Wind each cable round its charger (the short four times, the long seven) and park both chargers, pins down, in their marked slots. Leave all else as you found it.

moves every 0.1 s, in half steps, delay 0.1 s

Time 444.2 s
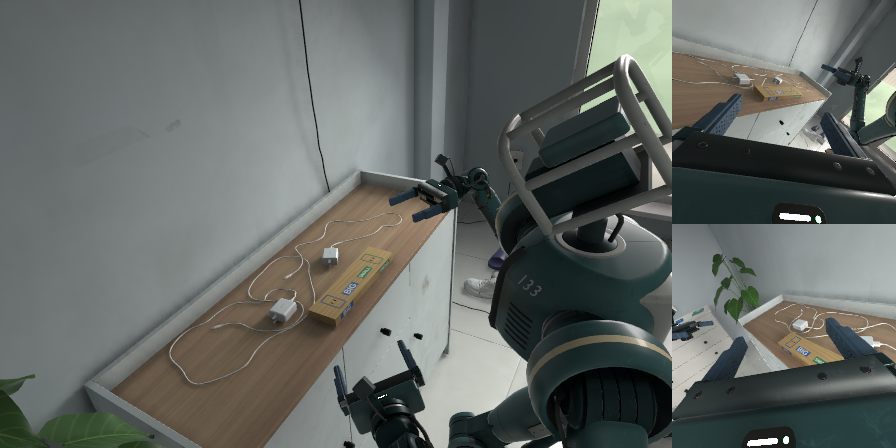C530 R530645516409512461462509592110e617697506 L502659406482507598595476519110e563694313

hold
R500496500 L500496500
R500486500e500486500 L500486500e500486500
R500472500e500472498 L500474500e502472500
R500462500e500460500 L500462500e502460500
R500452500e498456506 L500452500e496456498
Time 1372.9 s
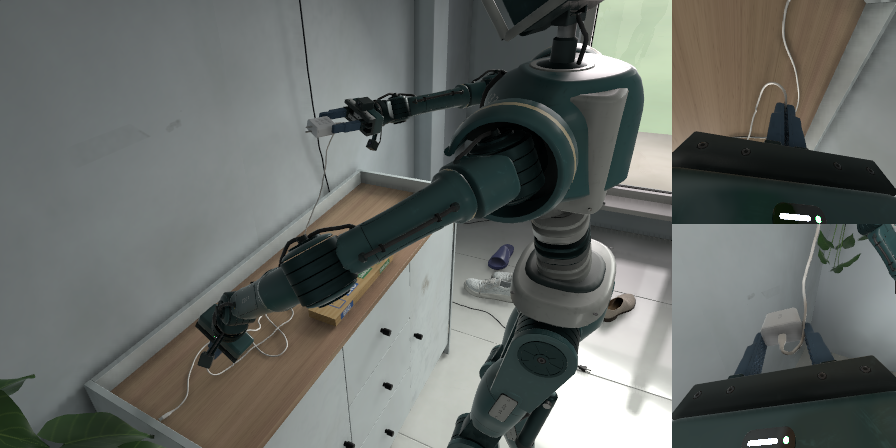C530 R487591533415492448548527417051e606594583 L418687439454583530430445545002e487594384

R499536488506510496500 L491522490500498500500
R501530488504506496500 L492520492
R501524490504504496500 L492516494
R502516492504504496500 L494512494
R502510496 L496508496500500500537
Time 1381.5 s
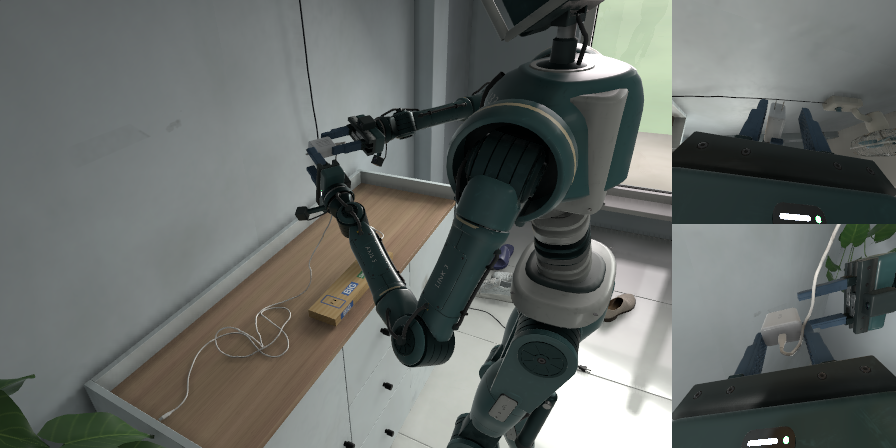C530 R487602529410500456542529414050e606601581 L478608516459471586513404474044e526644400

L488496539
L483490547
L482488543500500498500
L488492531
L493496516
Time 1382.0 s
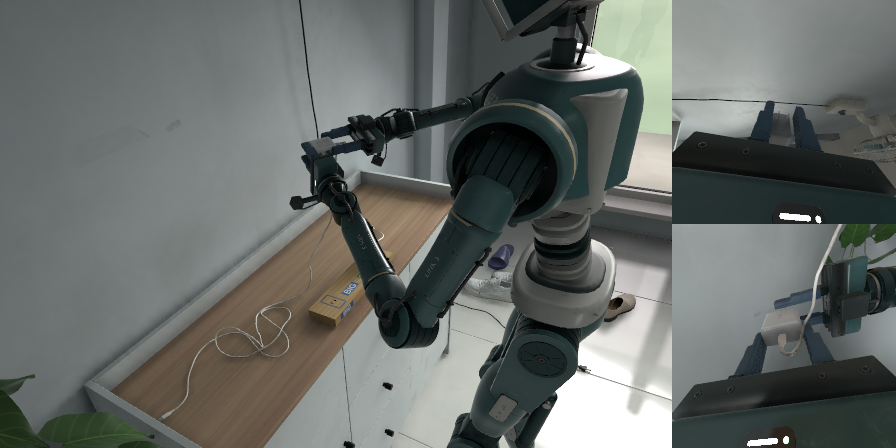C530 R487602529410500456542529414050e606601581 L474606526459471586512404474027e521643410

hold
hold
L500500500
L500500500500500500473
hold
hold
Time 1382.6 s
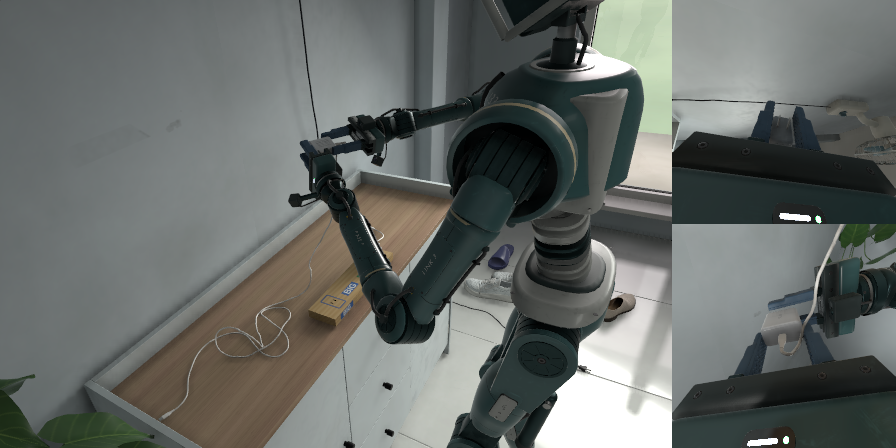C530 R487602529410500456542529414050e606601581 L473606528459471586512404474022e520642412

R500498500500500500500
hold
hold
hold
hold
R500498500500500500514
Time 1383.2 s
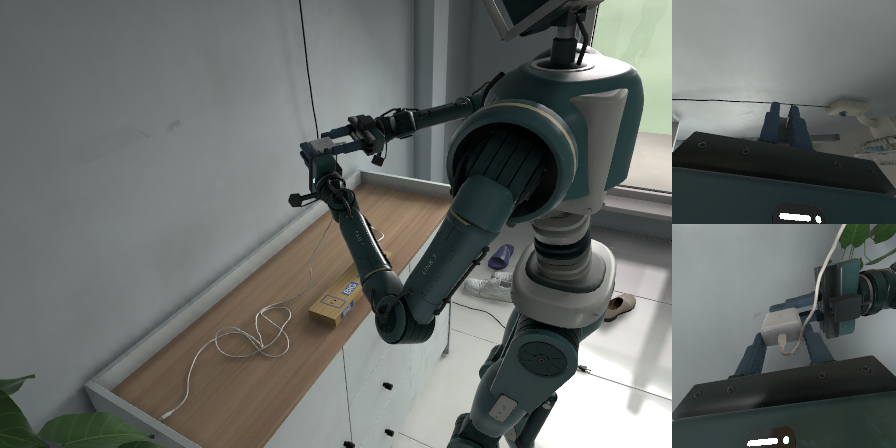C530 R487602529410500456542529414050e606600581 L473606528459471586512404474013e520642412

hold
hold
hold
R500502498500500500514
hold
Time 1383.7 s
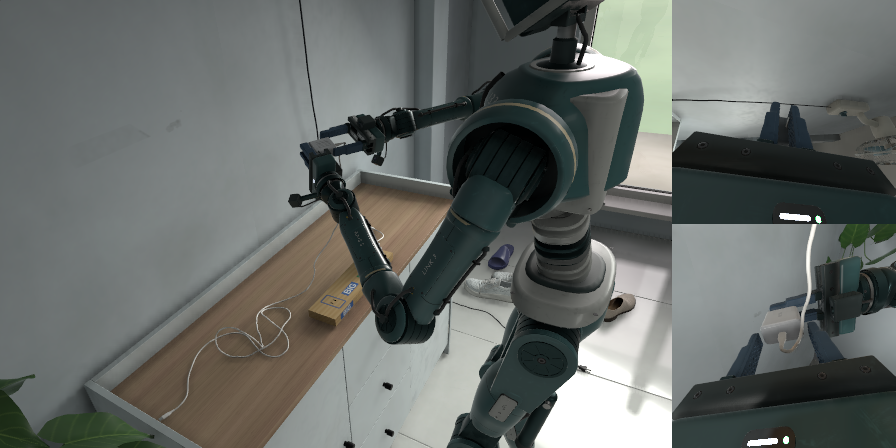C530 R487602529410500456542529414073e606600582 L473606528459471586512404474013e520642411

R500500500
hold
L494498496
L481498491
L473500487
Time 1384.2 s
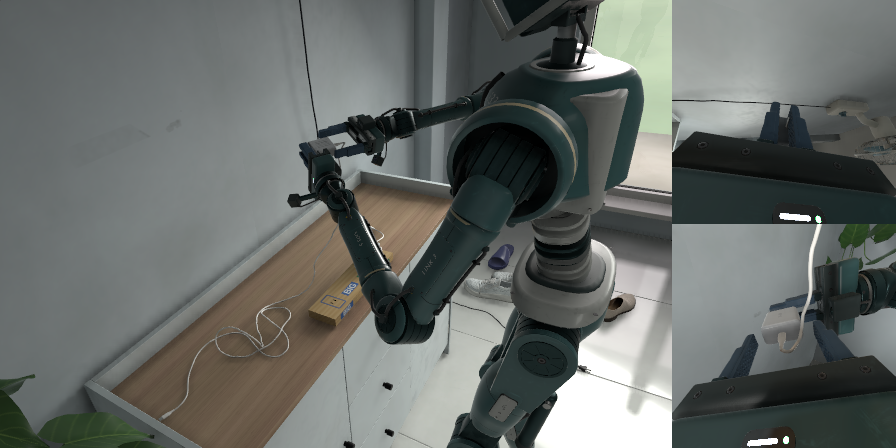C530 R487602529410500456542529414078e606600581 L472606527459471586512404474013e519642411

L471500488
R500500500506500506500 L471500486
R500500500521498511500 L471500486
R500500500541498520500 L479500489
R500500500564498532500 L490498495
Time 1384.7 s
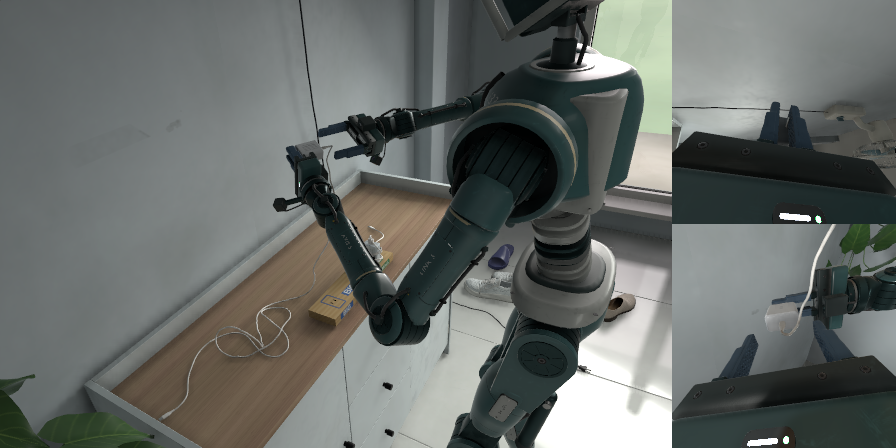C530 R486602529411500455540546421078e606600582 L464606523459471587512404474013e517640409

R502500500581500543500
R500500500593500549500
R500500498599500550500
R500498498601500552500
R500500500601500552500
